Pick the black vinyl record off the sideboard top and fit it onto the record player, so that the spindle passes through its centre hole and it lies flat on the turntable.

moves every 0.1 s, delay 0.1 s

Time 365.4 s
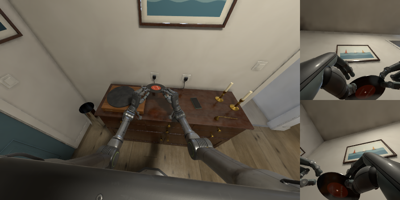C550 R530642396431492572519402508000t518549647i528564649m508563649r488551567l474549561e568637284 L498639395569499573511599490017t518462648i528428649m507427649r488452579l474454571e445646277

L506499504t499500500i500501500m500501500r500500499l501500500
Lt500499500i500501500
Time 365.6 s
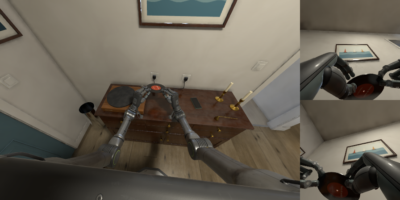C550 R530642396431492572519402508000t518549647i528564649m508563649r488551567l474549561e568637284 L500640396569500573510599490013t518460647i528429649m508428648r488452578l475453571e446645279

Lt501493498i499503499m500504499r500500498l500500498
Lt500501500i500499500m499500500r500500501l500499500
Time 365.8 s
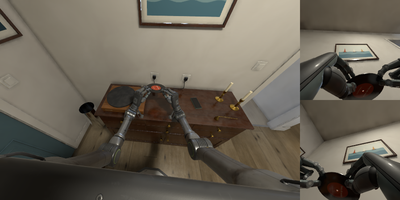C550 R530642396431492572519402508000t518549647i528564649m508563649r488551567l474549561e568637284 L500640396569500573510599490014t518460647i528429649m508428649r488452578l475454571e446645279

Lt500502501m500499500l500500501
Ri499494498m499493497 Lm500498501l500500501
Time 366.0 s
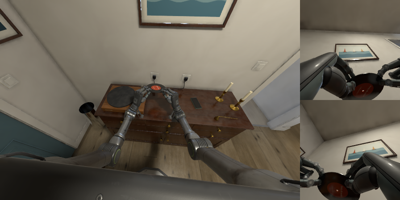C550 R530642396431492572519402508000t518549647i528564649m508563649r488551567l474549561e568637284 L500640396569500573510599490011t518458647i528430649m507429648r488452578l475453570e446645279

hold
hold
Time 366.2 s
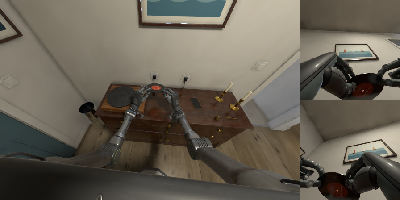C550 R530642396431492572519402508000t518549647i528565649m508564649r488551567l474549561e568637284 L500640396569500573510599490015t518461648i528428649m507428649r488452579l475453571e446645279

L500499498
hold
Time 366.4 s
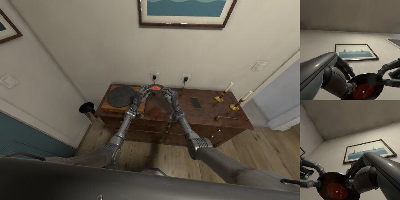C550 R530642396431492572519402508000t518549647i528565649m508564650r488551567l474549561e568637284 L500640396569500573510599490015t518461648i528428649m507428649r488452579l475453571e446645279

hold
Lt500496500i500503500m500504500
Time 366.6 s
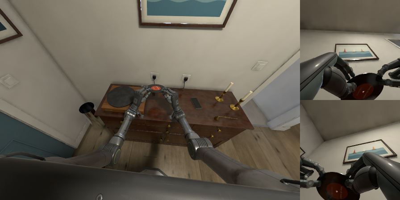C550 R530642396431492572519402508000t518549647i528565649m508564650r488551567l474549561e568637284 L500640396569500573510599490015t518461648i528428649m507428649r488452579l475453571e446645279

Lt500494500i500505500m500505500
Li500505500m500505500
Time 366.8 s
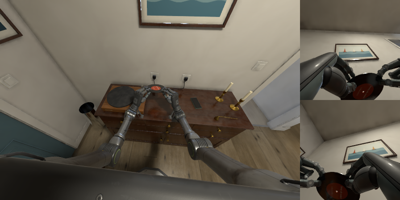C550 R530642396431492572519402508000t518549647i528565649m508564650r488551567l474549561e568637284 L500640396569500573510599490008t518457648i528431649m507431649r488452579l475453571e446645279

Lt500495500i500505500m500505500
Lt500496500i500505500m500505500
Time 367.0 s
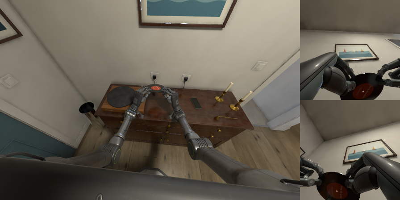C550 R530642396431492572519402508000t518549647i528565649m508564650r488551567l474549561e568637284 L500640396569500573510599490003t518455648i528434649m507434649r488452579l475453571e446645279

Lt500495500i500505500m500505500
Lt500497499i500502499m500501499
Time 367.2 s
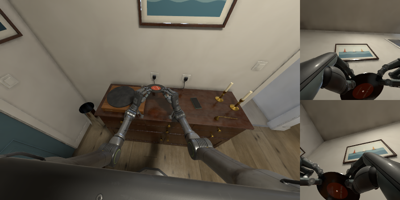C550 R530642396431492572519402508000t518549647i528565649m508564650r488551567l474549561e568637284 L500640396569500573510599490000t518454649i529436650m507437650r488452579l475453571e446645279

Lt501490496i499503498m500503497r500499497l500500498
Lt502485494i498506497m499506496r500500496l501500497
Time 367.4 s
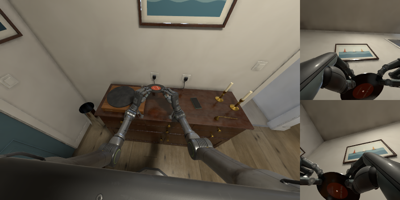C550 R530642396431492572519402508000t518549647i528565649m508564650r488551567l474549561e568637284 L500640396569500573510599490000t518453648i529436649m508436649r488452578l475453570e446645279

Lt501485494i498507497m499507496
Li498508497m499508497r500500497l501499497
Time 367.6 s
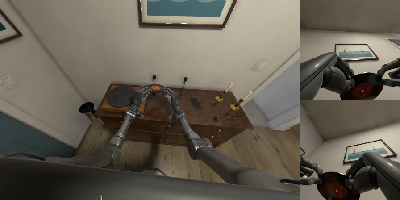C550 R530642396431492572519402508000t518549647i528565649m508564650r488551567l474549561e568637284 L500640396569500573510599490000t518452647i528436649m507437649r489452575l475453568e446645279

Lr500500497l501499497
Rt501509497i499494498m499494498 Lm500507497r500500497l500499497
Rt500503499i500498499m500498499 Lt502485495r500500497l500500497
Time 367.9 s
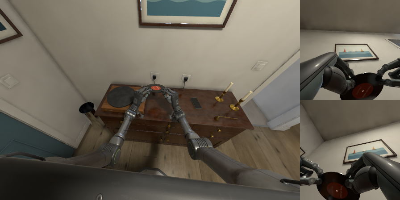C550 R530642396431492572519402508000t518549647i528565649m508564650r488551567l474549561e568637284 L500640396569500573510599490000t518452647i528437649m507437649r489452573l475452566e446645279

Rt500499500i500501500m500501500 Lr500499497l500500497
Lr499499497l500499497
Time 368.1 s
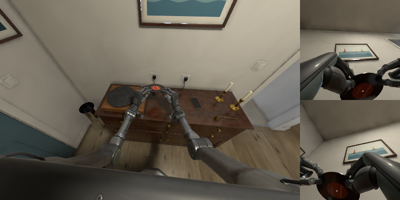C550 R530642396431492572519402508000t518548648i528565649m508564650r488551567l474549561e568637284 L500640396569500573510599490000t518452648i528437649m507437649r489452571l475452564e446645279

Ri500501500m500501500
Rt500499500i500501500 Lr499499498
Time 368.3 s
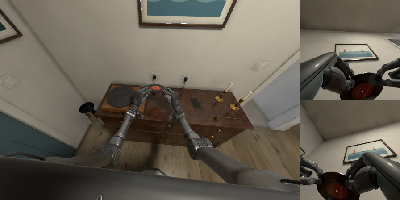C550 R530642396431492572519402508001t518548648i528567650m508566650r488551567l474549561e568637284 L500640396569501573510599490000t518452648i528437649m508437649r488451568l474451562e446645279

Rt500497500i500503500m500503500 Ll500499499
Rt500492500i500506500m500507499r500498503l500499502
Rt500489500i500508500m500509499r500497504l501497504 Lr500498499
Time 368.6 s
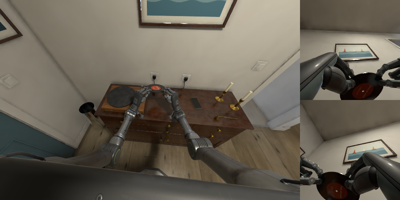C550 R530642396431492572519402508005t518546648i528569649m508567650r488551567l474549561e568637284 L500640396569501573510599490000t518452648i528437649m508437649r488451568l474451561e446645279

Rt500488500i500510499m500510499r500498507l501498506
Rt500489500i500510500m500510500l500499503
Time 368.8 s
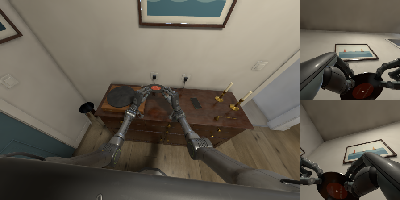C550 R530642396431492572519402507018t518538648i528574649m508574649r488549570l474547564e568637284 L500640396569501573510599490000t518452648i528437649m508437649r488450567l474450561e446645279

Rt500490500i500510500m500510500r500500503l500500502
Rr500500502l500500502
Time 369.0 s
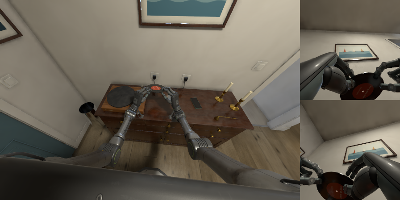C550 R530642396431492572519402507032t518531648i528581649m508581649r488549574l474547566e568637284 L500640396569501573510599490000t518452648i528437649m508437649r488449567l474450561e446645279

Rr500500502
Rr500500502l501500502
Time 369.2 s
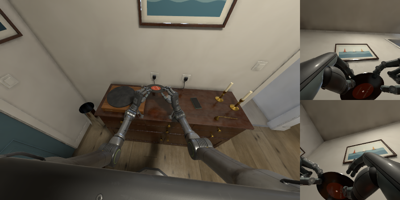C550 R530642396431492572519402507040t518527648i528585649m508585649r488548575l474547568e568637284 L500640396569501573510599490000t518452648i528437649m508437649r488449567l474450561e446645279

Rr500500502l501500502
Rr500500502l500500502
Rl500500502
Rr500499501
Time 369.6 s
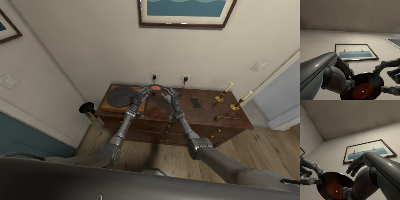C550 R530642396431492572519402507042t518526648i528586649m508585649r488548578l474547571e568637284 L500640396569501573510599490000t518452648i528437649m508437649r488449567l474450561e446645279

R502498496
R506497492
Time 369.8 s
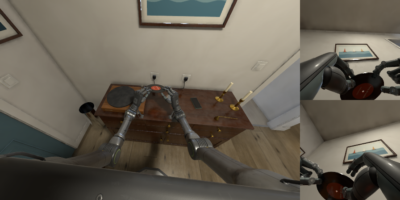C550 R530642396431492572519402507042t518526648i528586649m508585649r488548578l474547571e568637284 L500640396569501573510599490000t518452648i528437649m508437649r488449567l474450561e446645279

R512497486
R518495480 L499499498
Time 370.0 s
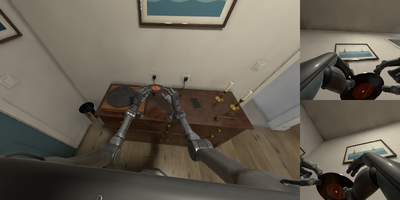C550 R531641395431492572519402508042t518526648i528586649m508585649r488548578l475547571e569639281 L500640396569501573510599490000t518452648i528437649m508437649r488449567l474450561e446645279

R524495474 L493498499500500501500
R528494471 L484498500499499502500
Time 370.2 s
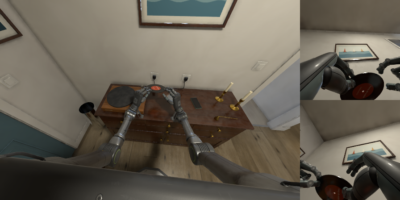C550 R535641391431493572519402508042t518526648i528586649m508585649r488548578l475547571e571641276 L500640396569501573510599490000t518452648i528437649m508437649r488449567l474450561e446645279

R529494470 L472497502499498503500
R527493472 L462497503499497504500
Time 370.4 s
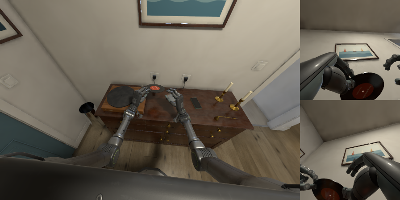C550 R540640386431493572519402508042t518526648i528586649m508585649r488548578l475547571e573644270 L496640397568502573508599489000t518452648i528437649m508437649r488449567l474450561e443646278

R523494476 L450496505498496505500
R518495481 L441496506498496505500
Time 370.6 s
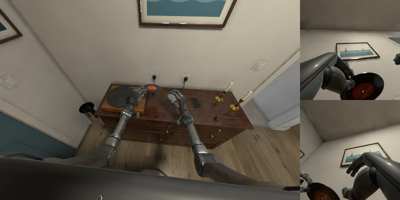C550 R543639383431493572519402508042t518526648i528586649m508585649r488548578l475547571e575645267 L491639397567504574506599489000t518452648i528437649m508437649r488449567l474450561e440646278

R512497487 L435496507497495505500
L433496508497495506500
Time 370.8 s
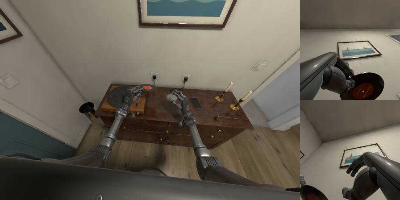C550 R547639380431493572519402508042t518526648i528586649m508585649r488548578l475547571e577647262 L477639399565509576503599487000t518452648i528437649m508437649r488449567l474450561e430647276

L433497508497495506500
L433499509497494507500
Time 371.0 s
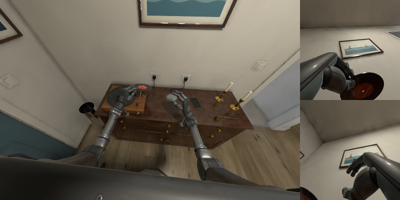C550 R547638379431492572519402508042t518526648i528586649m508585649r488548578l475547571e578647262 L469639400563511577500599485000t518452648i528437649m508437649r488449567l474450561e426646276

L434502510496494507500
L435505511495493508500
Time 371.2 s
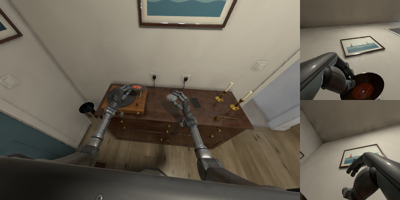C550 R548638379431492572519402508042t518526648i528586649m508585649r488548578l475547571e578647262 L455639403559517579496598482000t518452648i528437649m508437649r488449567l474450561e413644276

L436509512493493509500
L438513513492494510500
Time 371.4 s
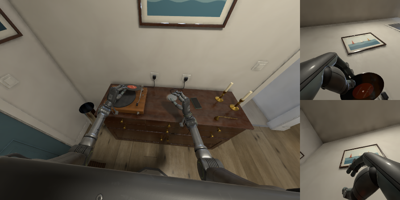C550 R548638379431492572519402508042t518526648i528586649m508585649r488548578l475547571e578647262 L444641405555522580492597479000t518452648i528437649m508437649r488449567l474450561e406642276

L445514513491494510500
L454514512492495510500
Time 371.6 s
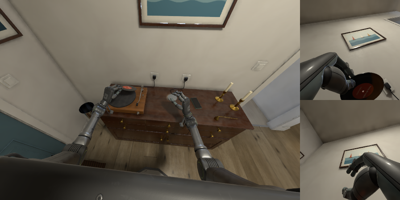C550 R548638379431492572519402508042t518526648i528586649m508585649r488548578l475547571e578647262 L434644407551530580487595473000t518452648i528437649m508437649r488449567l474450561e399639277

L466513509492496508500
L476510507494497506500
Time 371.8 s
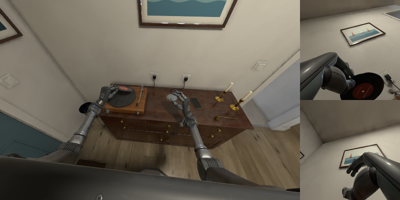C550 R548638379431492572519402508042t518526648i528586649m508585649r488548578l475547571e578647262 L427647409548536580482593469000t518452648i528437649m508437649r488449567l474450561e396637278

L486506504496498504500
hold
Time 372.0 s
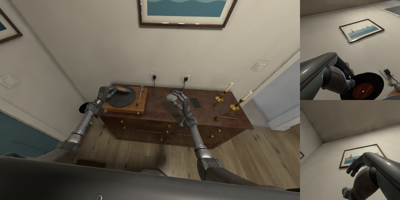C550 R548638379431492572519402508042t518526648i528586649m508585649r488548578l475547571e578647262 L424649410546540580481592466000t518452648i528437649m508437649r488449567l474450561e394636278

hold
hold
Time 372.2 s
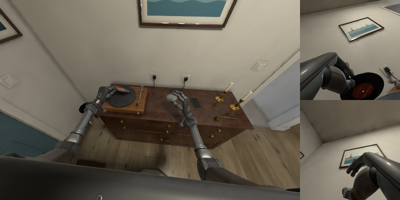C550 R548638379431492572519402508042t518526648i528586649m508585649r488548578l475547571e578647262 L423649411545540579480591465000t518452648i528437649m508437649r488449567l474450561e393636279

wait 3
R502499499 L503498498
hold
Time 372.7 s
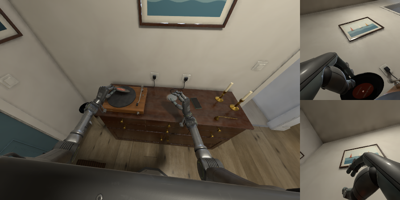C550 R548638379431492572519402508042t518526648i528586649m508585649r488548578l475547571e578647262 L423649410545541579480591465000t518452648i528437649m508437649r488449567l474450561e393636278

hold
hold
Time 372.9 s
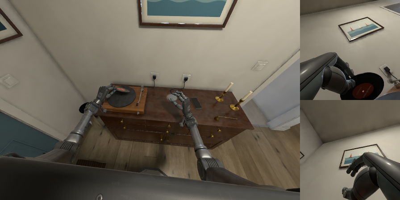C550 R548638379431492572519402508042t518526648i528586649m508585649r488548578l475547571e578647262 L424649410545541579480591465000t518452648i528437649m508437649r488449567l474450561e394636278

hold
L500503500
L500508501
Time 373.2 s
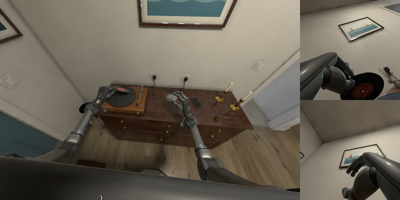C550 R548638379431492572519402508042t518526648i528586649m508585649r488548578l475547571e578647262 L424649410545541579480591465000t518452648i528437649m508437649r488449567l474450561e394636278

L499515499499500500500
L497519496497500501500
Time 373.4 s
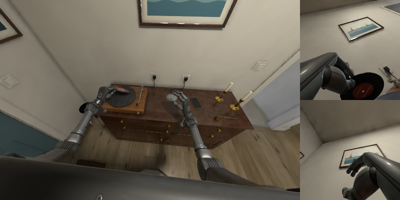C550 R548638379431492572519402508042t518526648i528586649m508585649r488548578l475547571e578647262 L423651411545540579480591465000t518452648i528437649m508437649r488449567l474450561e394636279

L495522492496500503500
L494522489494500504500
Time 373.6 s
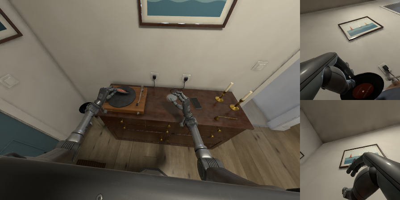C550 R548638379431492572519402508042t518526648i528586649m508585649r488548578l475547571e578647262 L423655410545542579480591463000t518452648i528437649m508437649r488449567l474450561e395637279

L494523488494500504500
L494523488493500504500
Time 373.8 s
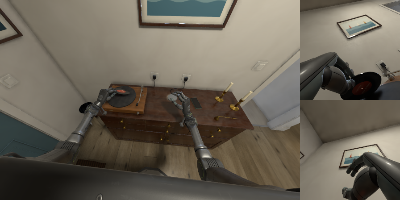C550 R548638379431492572519402508042t518526648i528586649m508585649r488548578l475547571e578647262 L422659408544546577477589460000t518452648i528437649m508437649r488449567l474450561e394637277

L495524490493500504500i499506498
L496524491493500504500
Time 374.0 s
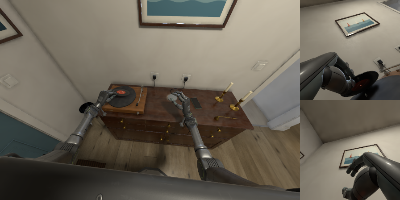C550 R548638379431492572519402507042t518526648i528586649m508585649r488548578l475547571e578647262 L421663407543550575475587457000t518452648i528437649m508438649r488449567l474450561e394637276

L497523493493500504500
L499520495494500503500
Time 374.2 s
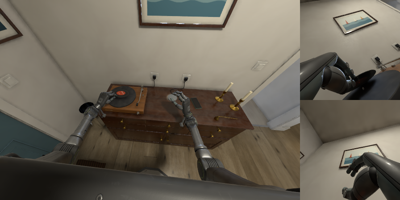C550 R548638379431492572519402508042t518526648i528586649m508585649r488548578l475547571e578647262 L420668405542553573474585454000t518453648i528437649m508438648r488449567l474450561e394637276

L499515496495500503500
L500511497
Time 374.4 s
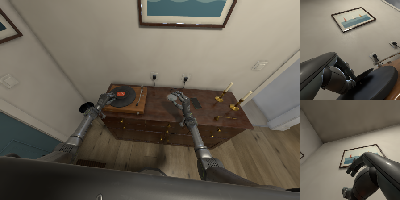C550 R548638379431492572519402508042t518526648i528586649m508585649r488548578l475547571e578647262 L419671405541556572472583451000t519454648i528437649m508437648r488449567l474450561e394638276

L500507498497500502500
hold
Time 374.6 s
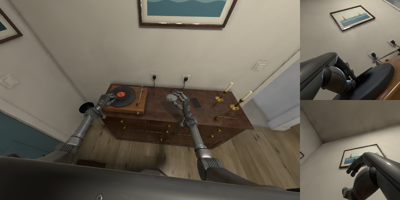C550 R548638379431492572519402508042t518526648i528586649m508585649r488548578l475547571e578647262 L419673404541558571472582450000t518455649i528437649m508437649r488449567l474450561e394638276

hold
Lt501481493i499504498
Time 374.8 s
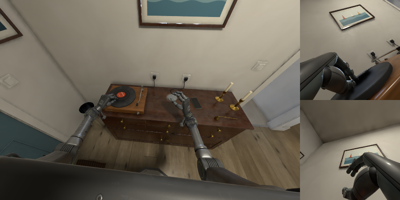C550 R548638379431492572519402508042t518526648i528586649m508585649r488548578l475547571e578647262 L419674404540558570471581449001t518456649i528437649m508437648r488449567l474450561e394638276

hold
hold
L501499498
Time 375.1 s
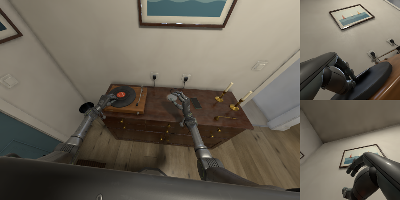C550 R548638379431492572519402507042t518526648i528586649m508585649r488548578l475547571e578647262 L419674404540558570471581449001t518456649i528437648m508437648r488449567l474450561e394638276

L502500497
hold
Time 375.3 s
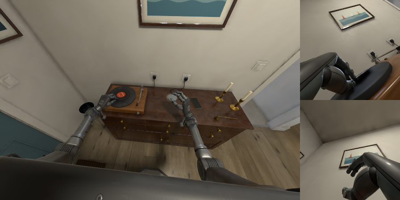C550 R548638379431492572519402508042t518526648i528586649m508585649r488548578l475547571e578647262 L419674404540558570471581449001t518456649i528437648m508437648r488449567l474450561e394638276

hold
L501500499
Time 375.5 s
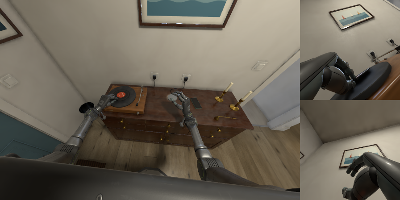C550 R548638379431492572519402507042t518526648i528586649m508585649r488548578l475547571e578647262 L419674404540558571471581449001t518456649i528437648m508437648r488449567l474450561e394638275

hold
hold
Lt500499500i500497500m501497500l501500500
